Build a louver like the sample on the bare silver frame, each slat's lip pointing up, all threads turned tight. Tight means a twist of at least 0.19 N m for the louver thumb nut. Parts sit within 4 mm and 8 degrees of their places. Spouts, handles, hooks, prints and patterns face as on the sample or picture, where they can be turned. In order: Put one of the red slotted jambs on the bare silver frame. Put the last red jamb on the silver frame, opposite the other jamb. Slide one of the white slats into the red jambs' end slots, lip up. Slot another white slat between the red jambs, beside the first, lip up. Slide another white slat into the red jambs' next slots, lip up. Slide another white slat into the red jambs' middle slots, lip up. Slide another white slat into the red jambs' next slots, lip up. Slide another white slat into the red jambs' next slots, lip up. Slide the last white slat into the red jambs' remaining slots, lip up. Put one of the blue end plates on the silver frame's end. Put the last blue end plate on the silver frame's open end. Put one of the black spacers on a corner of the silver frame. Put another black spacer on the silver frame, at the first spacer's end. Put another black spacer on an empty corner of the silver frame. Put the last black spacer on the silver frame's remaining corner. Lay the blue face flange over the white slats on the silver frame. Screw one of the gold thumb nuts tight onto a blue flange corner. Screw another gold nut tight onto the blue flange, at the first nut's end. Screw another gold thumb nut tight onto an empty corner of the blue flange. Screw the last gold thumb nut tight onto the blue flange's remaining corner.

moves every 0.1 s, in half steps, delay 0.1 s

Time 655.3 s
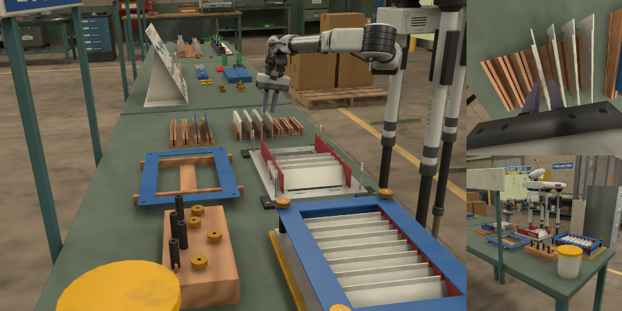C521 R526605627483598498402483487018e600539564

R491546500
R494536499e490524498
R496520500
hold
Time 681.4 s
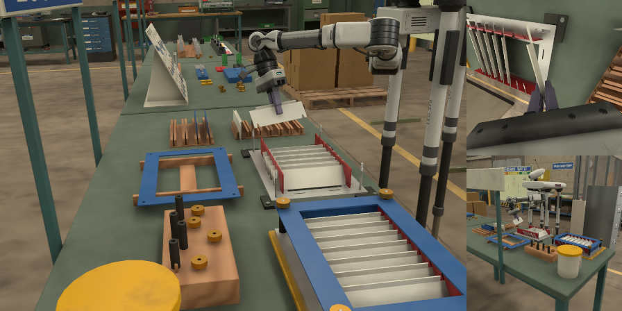C521 R532594579520591463457542580006e603535564

R521500452483536495500
R521500452483534495500
R520506450485532495500e543496490
R518516449486530496500
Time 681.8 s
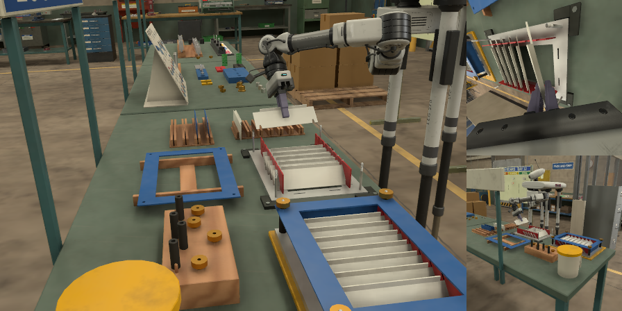C521 R536594569512584448479554582006e610532563

R512526457492518499500
R506528470496508500500
R503522484
R501512494
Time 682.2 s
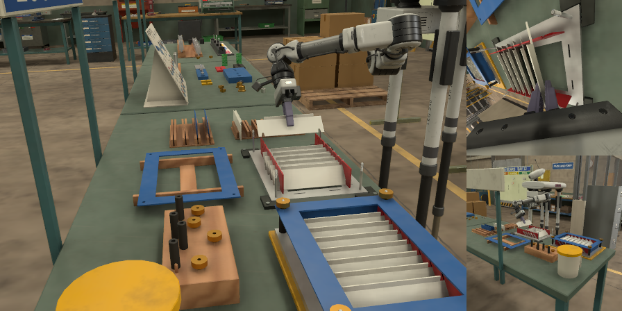C521 R539599561507581442489558581006e617533561

hold
R500500500
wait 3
R501506494
R501514487
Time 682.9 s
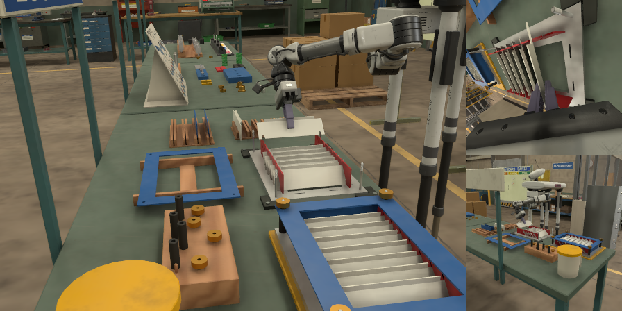C521 R539600560507581442489558581006e617534561

R503518484
R503516484
R503516484
R501518483
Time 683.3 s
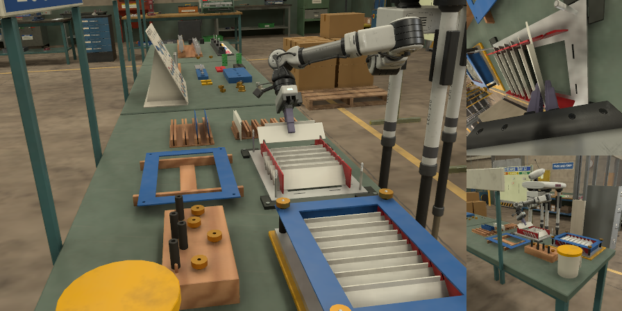C521 R539603557507581442489558581006e618536560

R502518481
R504518480
R505520478
R503524477
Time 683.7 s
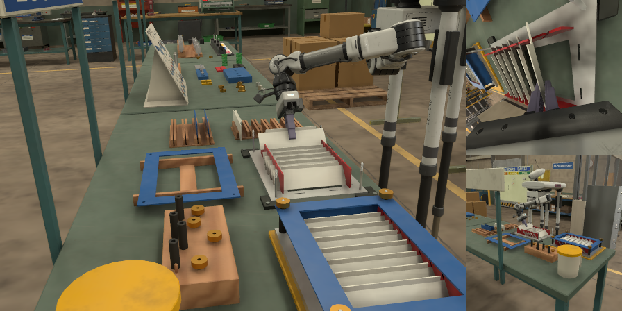C521 R539606554507581442489558581006e619538559

R501530472
R503532468
R503526473
R503518482
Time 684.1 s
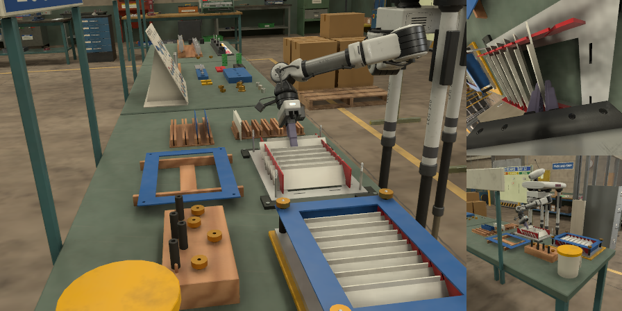C521 R540612548507581442489558581006e620541558

R501510492
hold
hold
R500500500500500500510
R500500500500500500509
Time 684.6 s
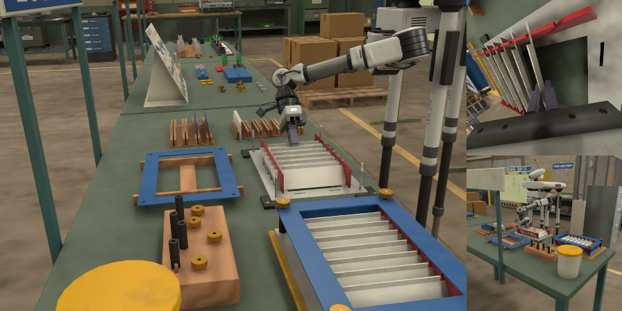C521 R540615546507581442489558581006e621542557

hold
hold
R499498502
R500484511
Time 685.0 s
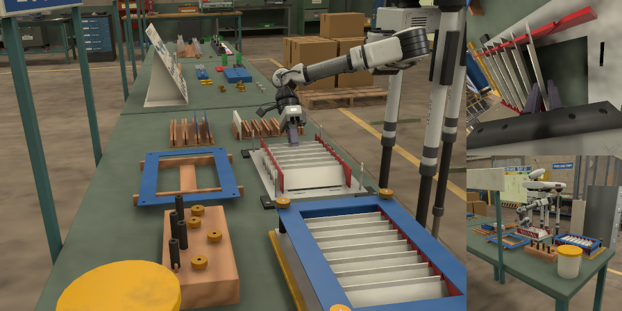C521 R540615546507581442489558580015e621542557

R497466523
R495438537
R493422547502498501503
R487436555508486501500
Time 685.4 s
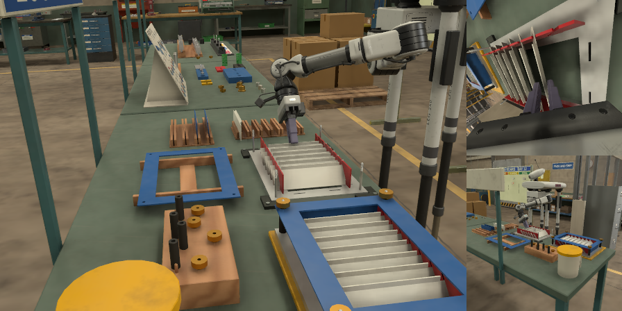C521 R540606551507581442489558581015e620538559

R478466560514472502500
R472490560516464503500
R471498557515464505500
R474502556517464505500
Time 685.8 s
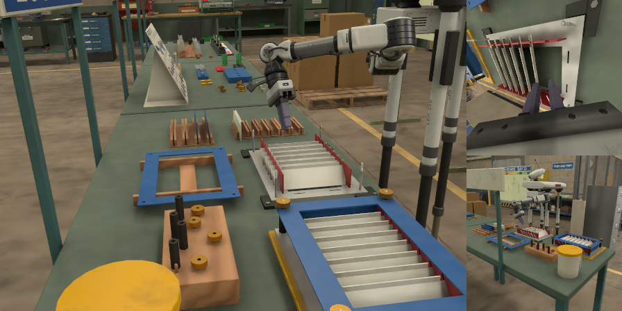C521 R535599563515586452473550582018e613535561

R473502558517464507500e456526505
R471502557516464509500
R471504557516464509500e465504511
R472502555515464511500e471484516
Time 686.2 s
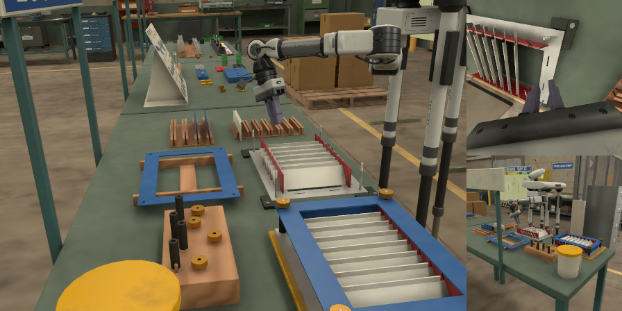C521 R530600575520592467450539577018e604540562

R471502557514464513500e474488515
R469500556514464513500e476504509
R469502556514464513500
R467502556511464514500
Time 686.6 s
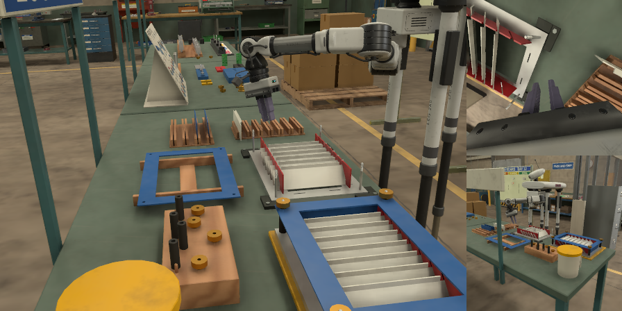C521 R524600586519596482429526565018e598539565

R467502556511464516500
R467500556509464515500
R467500556508464517500
R467500556508466517500
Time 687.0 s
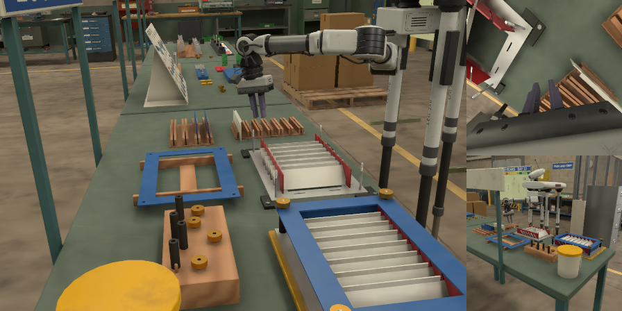C521 R517600598513599493412514546018e594540566

R467502556508466517500e487520501
R466502553505464518500e484522502
R464500552505464519500
R464500552503464519500
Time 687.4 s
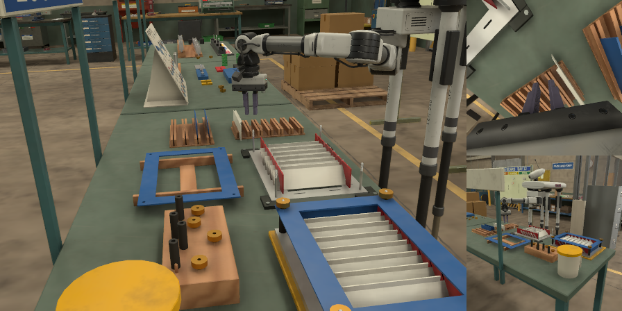C521 R510600609501600499403501523018e591543567

R467500551503464519500
R468502549501466518500
R469502546502468516500
R476504535501474513500
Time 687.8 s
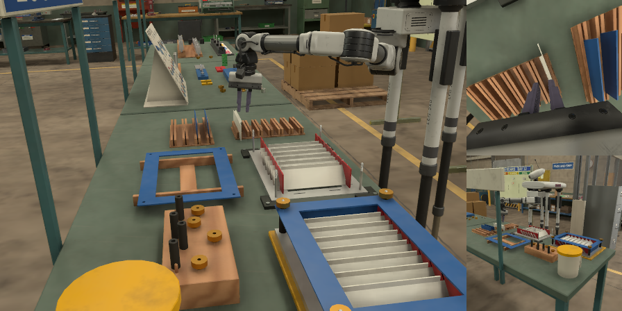C521 R504600619488599500401488499018e587542570

R483504523500482509500
R491502511499490506500
R495500507499496502500
hold
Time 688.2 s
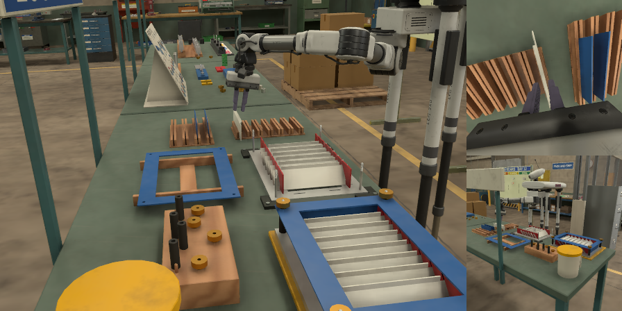C521 R500601623483598498402483487018e584541572

hold
hold
R498516499
R496532500
R492548499
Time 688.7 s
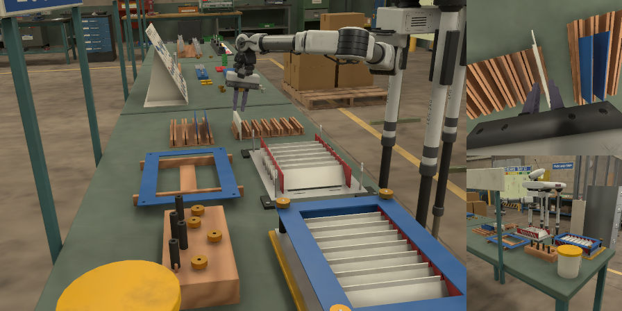C521 R500602624483599498402483487018e584542572

R490552498
R492548499
R494538499
R497520501
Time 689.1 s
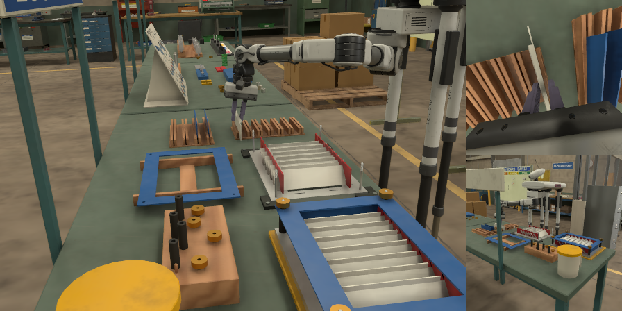C521 R498612623483599498402483487018e582546572

R498508499
R500500500
R500500500500500500482
hold
hold
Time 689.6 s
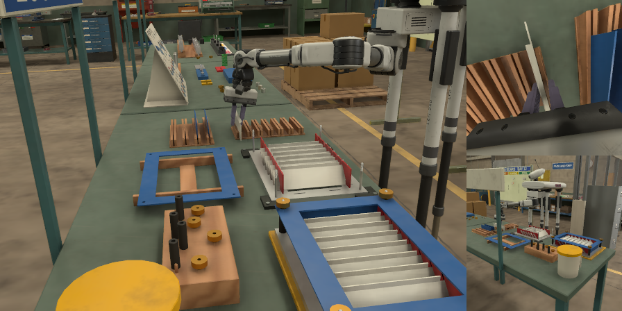C521 R498614623483599498402483487018e581548572

hold
hold
hold
R500496500
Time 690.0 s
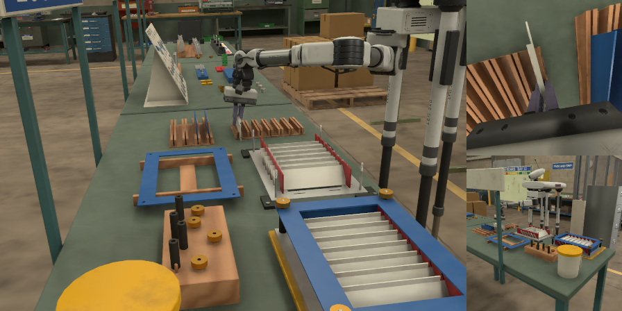C521 R498614623483599498402483487006e581548572

R500480500
R500458500
R501430498
R501410498500502500500
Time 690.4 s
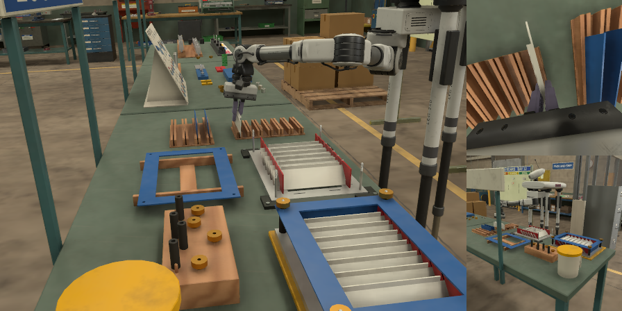C521 R498609623483599498402483487006e582546572

R509412489500510496500
R520430480500520489500
R528462471500528485500
R532486466501534483500
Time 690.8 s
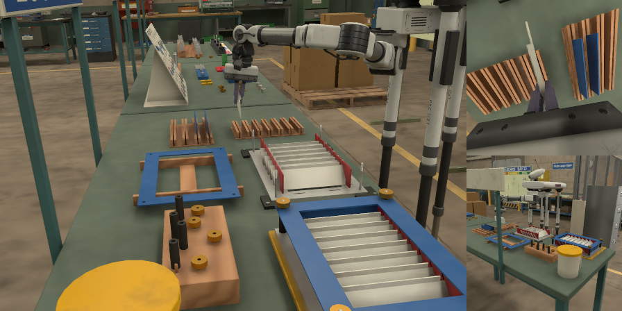C521 R501593621487599499401487496006e584539573

R533502464499536482500
R531502463497536481500
R533502464497534481500
R534504462495534482500e508510492
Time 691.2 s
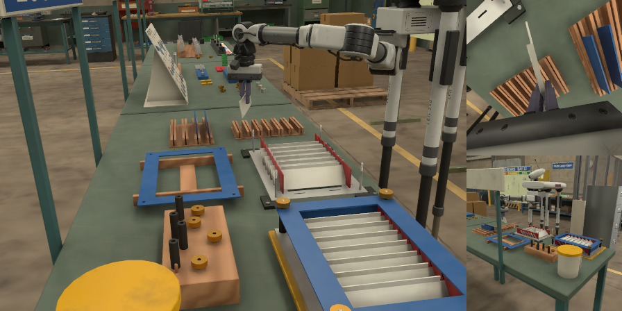C521 R507592614500600500402500522006e587539571

R534504462494534484500
R534502462494536484500
R532500462492534483500
R532502462492534483500
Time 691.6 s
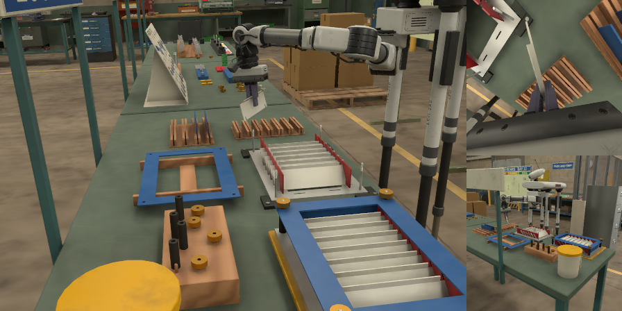C521 R514593606510599495411512544006e589540569

R530502461489534484500
R531502459489536484500
R531500459489536486500
R533500460488534488500
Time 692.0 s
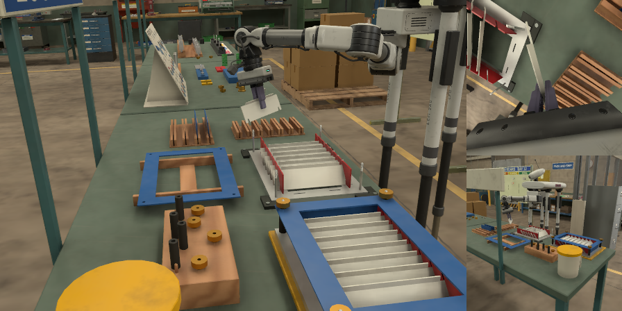C521 R520594598519597484427525563006e591539568

R531500459486534487500
R531502459486534487500
R528502460487536490500
R528500460486536492500
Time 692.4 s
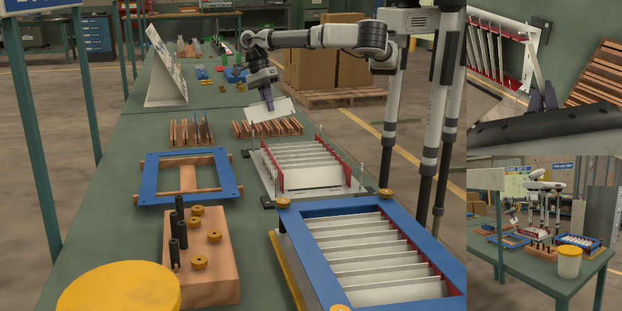C521 R527594589521593470446537576006e595537567

R526500459484534491500
R526500459483534493500
R526500459483534493500
R526500459483534495500
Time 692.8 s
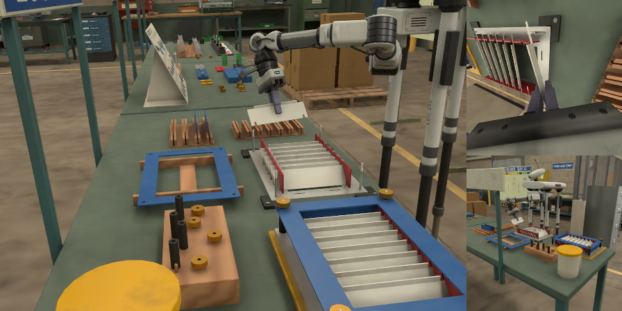C521 R532594581516588455468548582006e601534565

R525508457485534495500
R524516456486530496500
R517524461492518499500
R507528473496508500500
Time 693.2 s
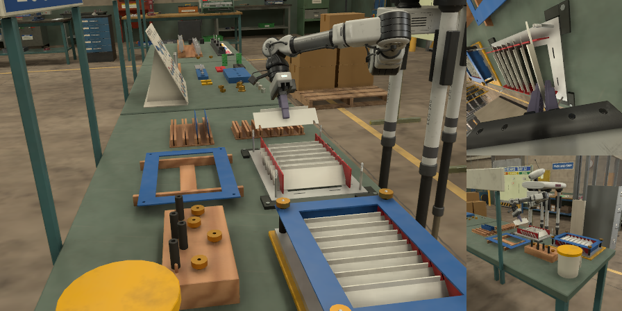C521 R537596572508582443488557581006e610531563

R501522483
R499512493
hold
hold
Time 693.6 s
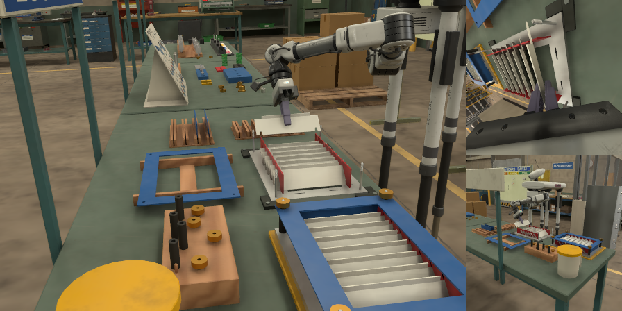C521 R537600569507581442489558581006e612533562

hold
R500500500
R501502498
R501508492
R504514486
R503516484
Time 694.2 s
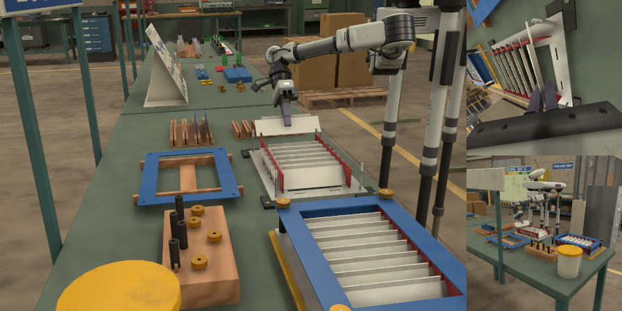C521 R537601568507581442489558581006e612533562

R503516484
R503516484
R503516484
R503518482
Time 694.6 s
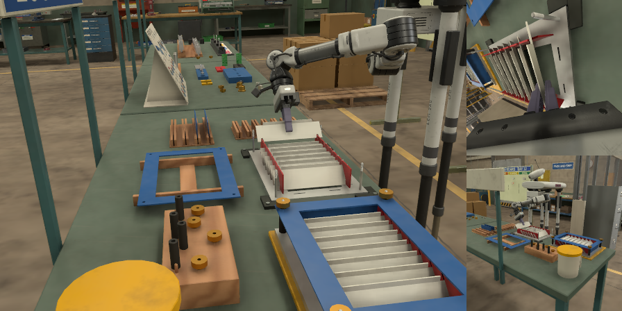C521 R538604565507581442489558581006e614535561

R502518481
R502522479
R501524477
R504530471
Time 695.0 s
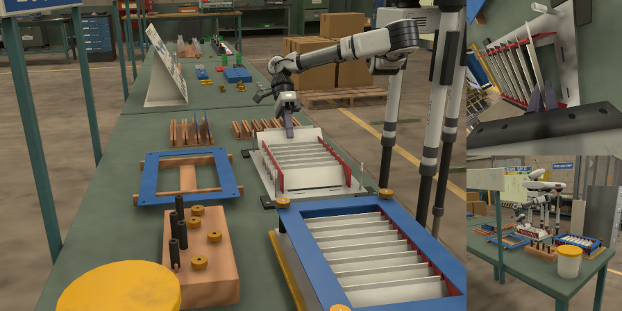C521 R539608561507581442489558581006e615537560

R505532467
R505526474
R503518482
R500508491
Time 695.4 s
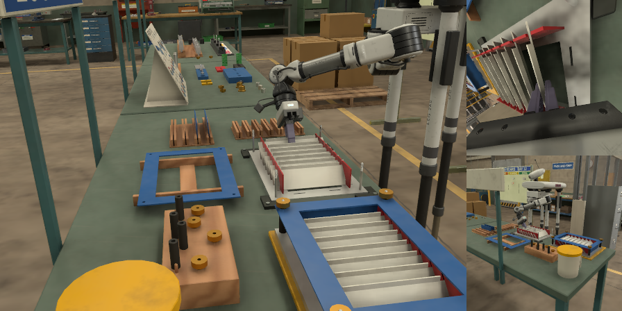C521 R539614555507581442489558581006e617540559

R500504496
hold
hold
R500502500500500500510
R500502500500500500509
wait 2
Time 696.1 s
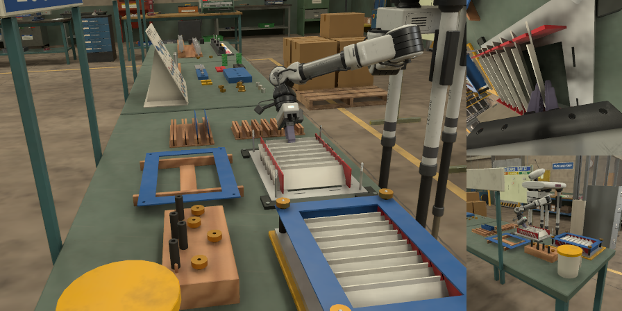C521 R539615554507581442489558580006e617541558

hold
hold
R499490506
R497476516e499492502
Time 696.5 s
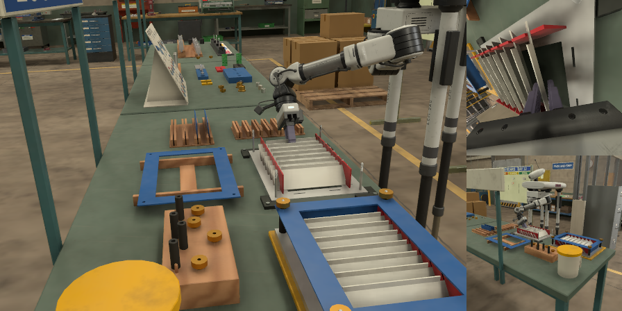C521 R539615554507581442489558581015e617541558

R496452529e495482507
R493430541
R483428549502492501503
R466448553508480501500
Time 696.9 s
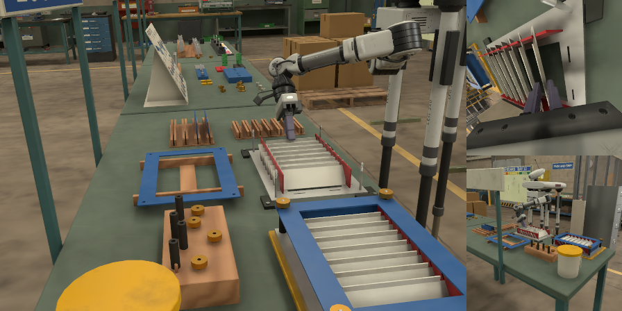C521 R539606559507581442489558581015e616537560

R453474554513470501500
R445492552514466502500
R441500551512464503500
R442502549513464506500
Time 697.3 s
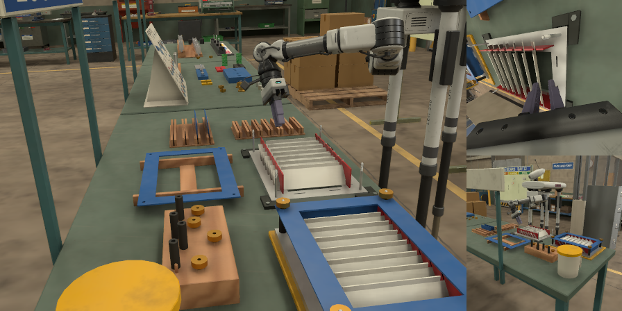C521 R530599570515586450474552581018e604536564

R442504549512464507500e431512529
R442502549512464507500e437496536
R441502551512464507500e438498537
R441500551511464509500
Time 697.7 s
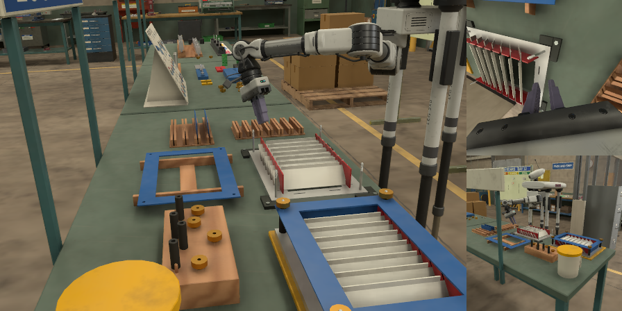C521 R519600580523590463452543576018e589538570

R439502550511464509500
R439502550510464511500
R439502550508464512500
R439502550508464512500
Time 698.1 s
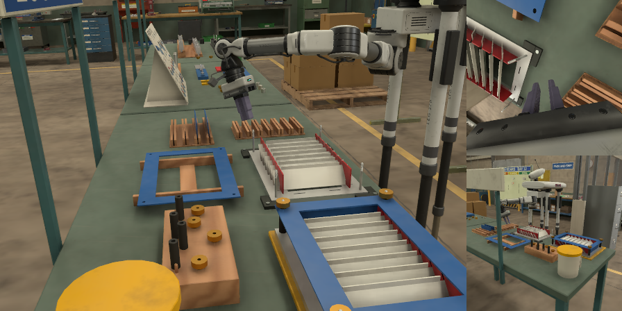C521 R506600591525594477431534564018e578541576

R437500549508464512500
R435500548508464512500
R435502548507464514500
R437502549506464516500
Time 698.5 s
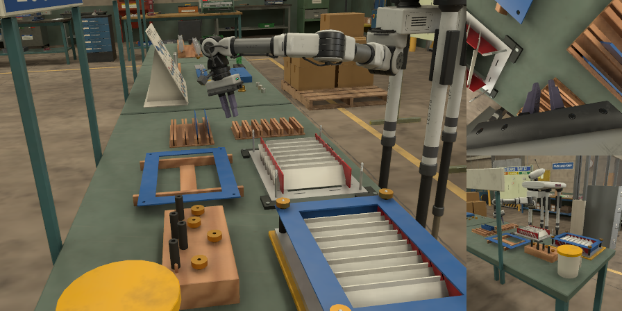C521 R494600601522597488414525546018e569544584

R437500549504464515500
R435500548503464514500
R434502548503464514500
R434502548503464514500
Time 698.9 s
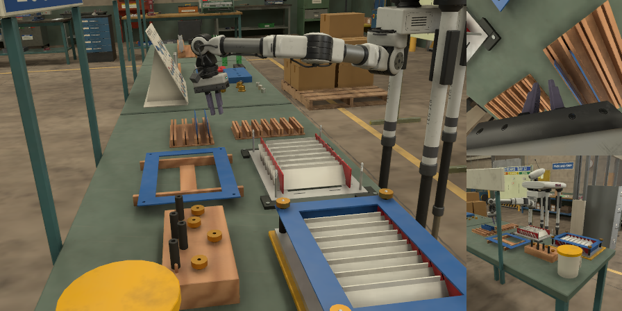C521 R481600611514599497404515523018e561547593

R437500545502466516500
R440500544500466515500
R449502537499472513500
R461504529500478509500
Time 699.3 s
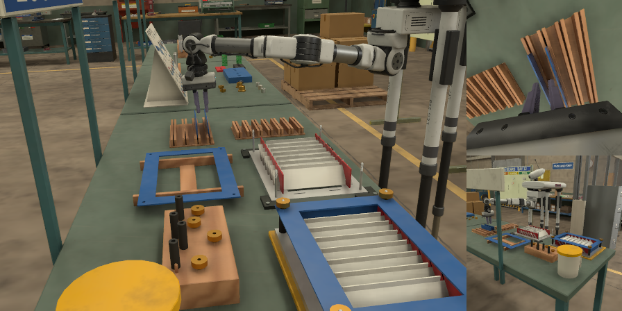C521 R468600620505600500400505498018e554548603

R476504516499486506500
R487502505
R495500502499498502500
hold
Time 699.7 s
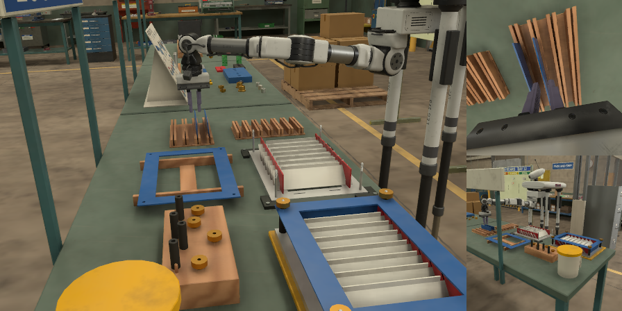C521 R462601624500600500401500487018e551549609

hold
hold
R500512500
R500528500
